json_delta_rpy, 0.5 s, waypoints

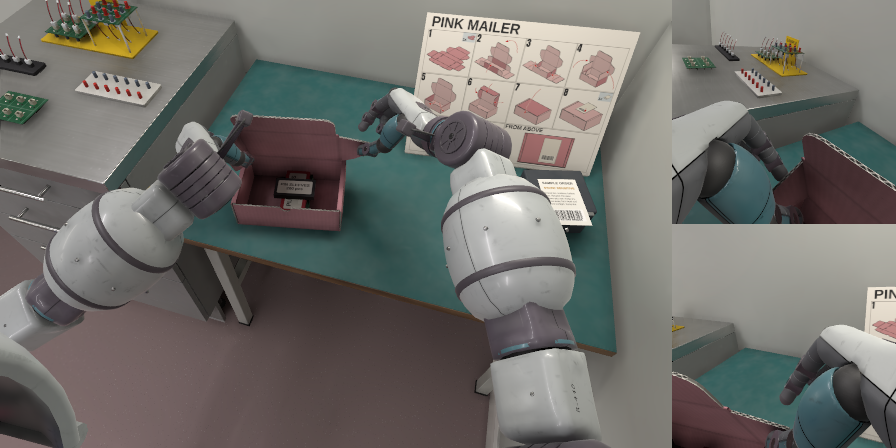R 711 -296 165, 8 64 -77, 97 12 21, 18, tips 21 31 153, 23 85 155, 9 54 93. L 631 -57 150, 61 -22 -76, -37 -93 -3, 18, tips 21 -31 154, 23 -85 155, 9 -55 93. Base. Camera 103 -372 740, 56 12 -82, 21 -98 0

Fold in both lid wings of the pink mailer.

{"right": {"position": {"x": 1.9, "y": 0.7, "z": 0.0}, "rotation": {"roll": 0.2, "pitch": 0.0, "yaw": 0.9}, "thumb": {"thumb_x": 0.2, "thumb_y": 0.2, "thumb_z": 0.0}, "index": {"index_x": 0.0, "index_y": -0.2, "index_z": 0.0}, "middle": {"middle_x": 0.0, "middle_y": 0.7, "middle_z": -0.3}}, "left": {"position": {"x": 0.8, "y": 0.2, "z": -0.2}, "rotation": {"roll": -0.1, "pitch": 0.1, "yaw": 0.0}, "thumb": {"thumb_x": -0.5, "thumb_y": -0.5, "thumb_z": -0.1}, "index": {"index_x": 0.3, "index_y": -0.4, "index_z": 0.1}, "middle": {"middle_x": -0.1, "middle_y": -0.2, "middle_z": 0.1}}}
